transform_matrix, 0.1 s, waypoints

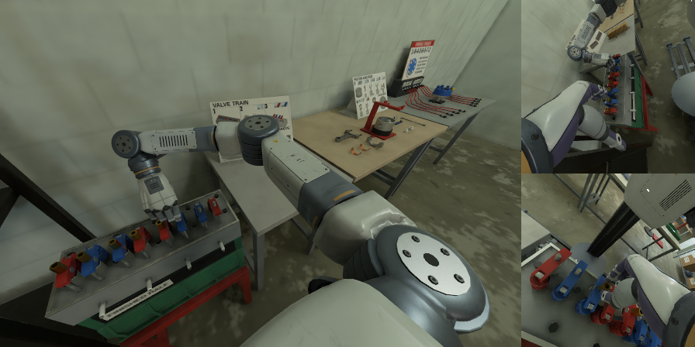R 515 -62 124, 0 0 -100, -100 8 0, 3, tips 14 34 124, 16 60 125, 7 44 69, -10 40 60, -21 39 55. L 410 285 320, 1 0 -100, -34 94 -1, 96, tips 15 12 123, 21 -106 124, 4 -106 125, -13 -107 122, -28 -104 102. Base. Head -40 40. Camera 115 -54 549, 59 -49 -64, -64 -77 0
right matrix: -0.076 -0.997 -0.003 0.515 -0.997 0.076 0.002 -0.062 -0.002 0.003 -1.000 0.124; gripper: 0.003; thumb: 0.014 0.034 0.124; index: 0.016 0.060 0.125; middle: 0.007 0.044 0.069; ring: -0.010 0.040 0.060; little: -0.021 0.039 0.055
left matrix: -0.939 -0.344 0.006 0.410 -0.344 0.939 -0.003 0.285 -0.005 -0.005 -1.000 0.320; gripper: 0.096; thumb: 0.015 0.012 0.123; index: 0.021 -0.106 0.124; middle: 0.004 -0.106 0.125; ring: -0.013 -0.107 0.122; little: -0.028 -0.104 0.102
base: 0.000 0.000 0.000
head: -0.695 0.701

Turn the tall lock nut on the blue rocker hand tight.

right matrix: -0.608 -0.794 -0.002 0.516 -0.794 0.608 0.001 -0.063 0.000 0.002 -1.000 0.124; gripper: 0.000; thumb: 0.017 0.049 0.119; index: 0.019 0.044 0.119; middle: 0.007 0.044 0.066; ring: -0.010 0.041 0.057; little: -0.021 0.039 0.053
left matrix: -0.939 -0.344 0.006 0.410 -0.344 0.939 -0.003 0.284 -0.005 -0.005 -1.000 0.320
head: -0.692 0.702
